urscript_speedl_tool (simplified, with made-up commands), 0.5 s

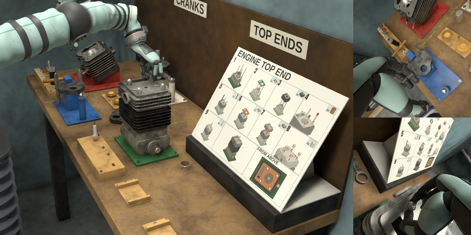R -66 483 1240, 0 100 0, 74 0 -68, 4, tips 14 27 90, 15 49 91, 5 38 53. L -329 430 1403, 19 91 -38, 42 -42 -80, 32, tips 13 -16 105, 20 -61 105, 5 -62 105. Base. Camera 1477, 1 44 90, 100 -2 0

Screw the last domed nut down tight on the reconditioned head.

right: speedl(in_tool([0.003, 0.001, 0.003, 0.00, -0.01, -0.70]), a=5)
right: rq_move(238)
right: set_thumb([-0.004, -0.018, 0.007])
right: set_index([-0.002, 0.017, 0.009])
right: set_middle([0.000, 0.000, 0.000])
left: speedl(in_tool([0.000, 0.000, 0.000, 0.00, 0.00, 0.00]), a=5)
left: rq_move(152)
left: set_thumb([0.000, 0.000, 0.000])
left: set_index([0.000, 0.000, 0.000])
left: set_middle([0.000, 0.000, 0.000])
set_base([0.000, 0.000, 0.000])
